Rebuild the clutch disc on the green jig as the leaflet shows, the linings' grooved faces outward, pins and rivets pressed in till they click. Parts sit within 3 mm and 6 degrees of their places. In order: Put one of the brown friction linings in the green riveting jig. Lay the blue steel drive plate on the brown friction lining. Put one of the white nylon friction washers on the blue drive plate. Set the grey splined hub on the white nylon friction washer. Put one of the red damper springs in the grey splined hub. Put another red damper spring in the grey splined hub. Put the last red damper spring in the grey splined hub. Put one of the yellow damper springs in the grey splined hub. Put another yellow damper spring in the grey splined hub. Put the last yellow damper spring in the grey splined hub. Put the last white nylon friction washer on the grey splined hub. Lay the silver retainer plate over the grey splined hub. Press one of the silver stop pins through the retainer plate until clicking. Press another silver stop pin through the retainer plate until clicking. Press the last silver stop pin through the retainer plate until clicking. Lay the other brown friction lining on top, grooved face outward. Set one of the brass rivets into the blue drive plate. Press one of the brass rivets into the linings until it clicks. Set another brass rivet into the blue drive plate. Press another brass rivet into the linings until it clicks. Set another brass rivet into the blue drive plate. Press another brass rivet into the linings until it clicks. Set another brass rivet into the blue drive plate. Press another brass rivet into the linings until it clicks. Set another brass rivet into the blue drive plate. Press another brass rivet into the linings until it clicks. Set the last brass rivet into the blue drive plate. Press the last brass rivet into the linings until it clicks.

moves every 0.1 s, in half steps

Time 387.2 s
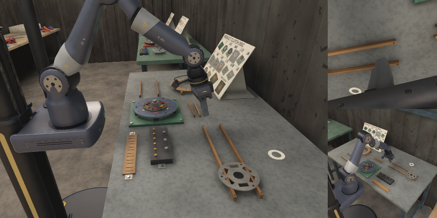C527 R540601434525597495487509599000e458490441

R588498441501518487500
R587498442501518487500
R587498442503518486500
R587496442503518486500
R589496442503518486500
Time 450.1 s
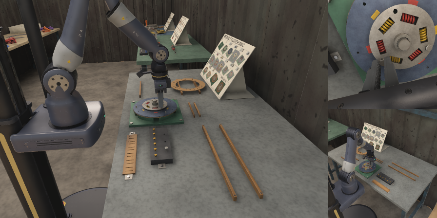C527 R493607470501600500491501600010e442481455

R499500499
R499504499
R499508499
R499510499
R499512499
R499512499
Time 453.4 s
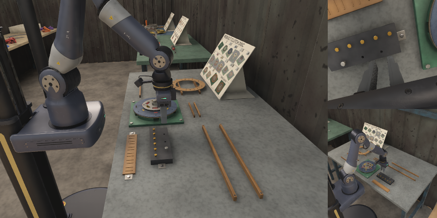C527 R497601424500600501491499600021e440480435

R508500400
R508510408
R505530425
R503540449
R503538477
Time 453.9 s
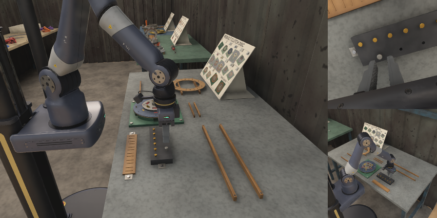C527 R498607402500600501491499600021e446484424

R501526496
hold
hold
hold
R499506499
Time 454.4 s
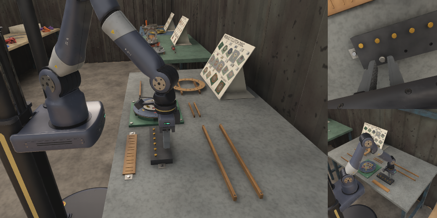C527 R499610402500600500491500600021e448486423

R499514499
R497516500
R499514501499502499500
R500508500
R499502501500500500500
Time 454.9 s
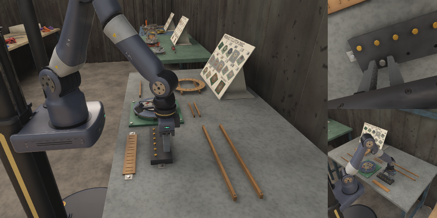C527 R499614401500600500492500600021e450487422

hold
R500498500500500500479
hold
hold
R497500500
hold
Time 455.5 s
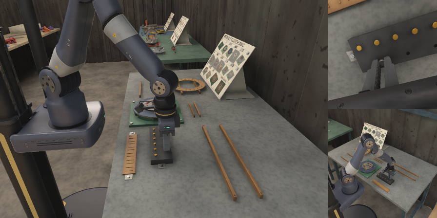C527 R499614401500600500492500600010e450487422

hold
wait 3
R497484500
R499464501
R496438507
R491424520
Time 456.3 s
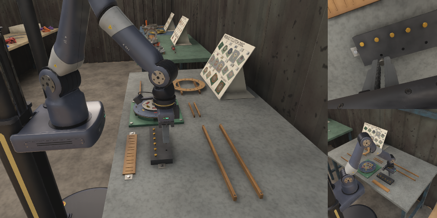C527 R498604403500600500492500600010e446484424

R483442551
R474470582
R467490597
R466498602
R467500600
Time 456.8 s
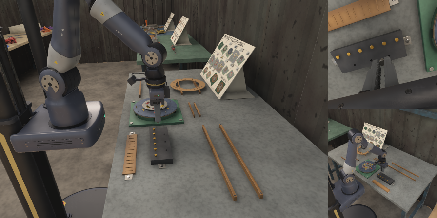C527 R491598426500600499492501600010e434477436

R467500600
R467500600
R466500602
R467500600
R468500599
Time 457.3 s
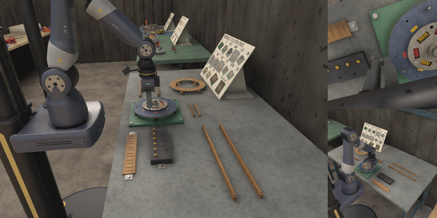C527 R482598454500600499492501600010e427474445

R467500600
R468502599
R471512590
R476522578
R484530549501500501500
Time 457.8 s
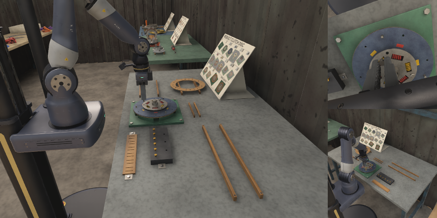C527 R474601478500600499492501600010e426475454

R494532523
R499522504
hold
hold
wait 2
R501500499
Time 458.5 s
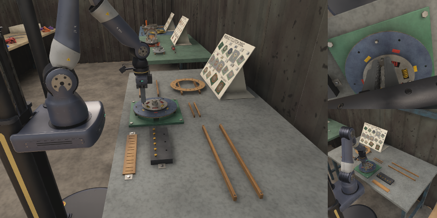C527 R473605479500600500492500600010e430476457

hold
R501502499
R501506499
R501508499
R499506499
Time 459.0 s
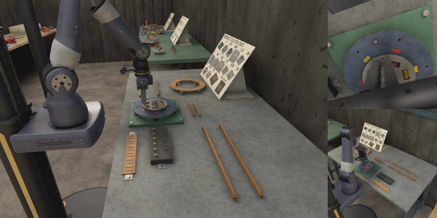C527 R474606479500600500492500600010e431477457

R499504499
hold
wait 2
R500504500
R500508500
R500510500
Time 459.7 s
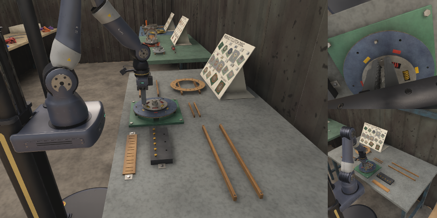C527 R474607479500600499492501600010e432477458

R500512500
R500512500
R500514500
R500516500
R500514500
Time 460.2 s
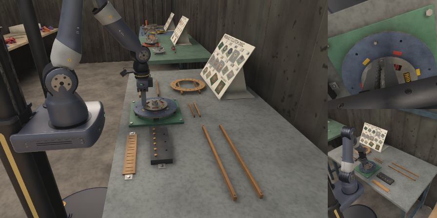C527 R474609479500600499492501600010e434478459

hold
hold
R500504500
R499500499
hold
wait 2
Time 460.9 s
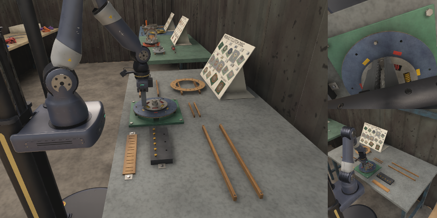C527 R474609479500600500492500600010e434478459

R500498500501500499511
hold
hold
R499500499
R499498499
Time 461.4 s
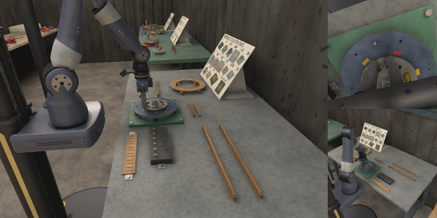C527 R474609479501600500492500600021e433478459

R499484499
R503468503
R521462518
R539466537
R558480555
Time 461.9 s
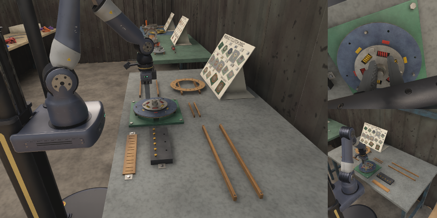C527 R480601485501600500492500600021e431477458

R568494568500500500525
R573500571
R573498571
R573498571501500501500
R572498573
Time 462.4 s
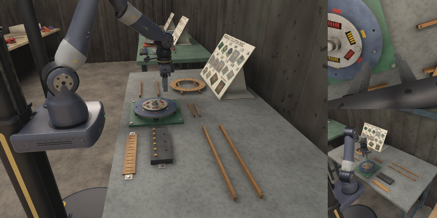C527 R500601505500600500492500600046e444485469

R572500570
R572498570
R573498571
R573498571
R573498571
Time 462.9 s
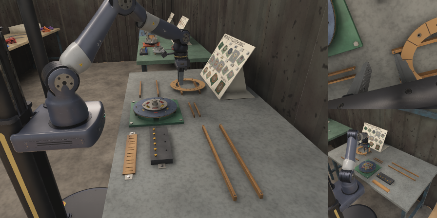C527 R520601525499600500492500600046e457500481

R572502570
R560520558501498499500
R546538544
R527542527
R508534509
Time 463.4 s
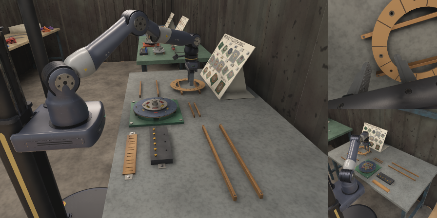C527 R532608538499600500491500600046e468521490

R501518499
hold
hold
hold
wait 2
R497496497
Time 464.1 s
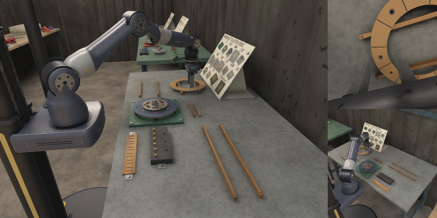C527 R533611538500600500491500600046e468522491

R496496496
hold
hold
hold
R500514497
R499528496
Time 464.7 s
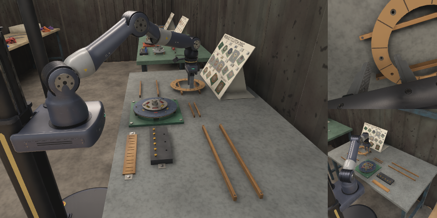C527 R533612538500600500491500600046e468522491

R499530496
R497524497
R499514499
R499502499
hold
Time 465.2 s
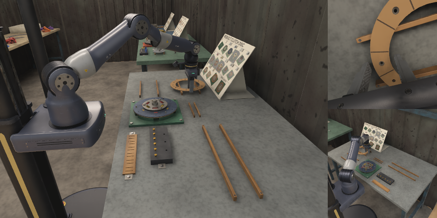C527 R533617537500600500491500600046e469524491

R499496499500500500478
R499498499
hold
hold
hold
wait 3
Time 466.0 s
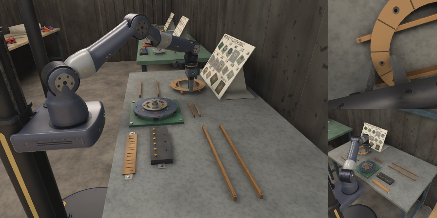C527 R533617537500600500491500600031e469524491

R497482497
R497462497
R497436494
R490422484
R473436456
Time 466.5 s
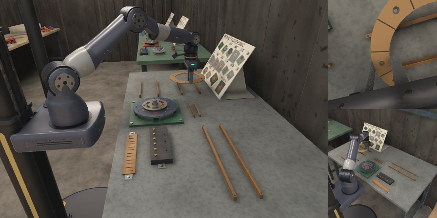C527 R531604535500600500491500600031e467517489

R457462428
R450484412
R450494409
R447498409
R445498408
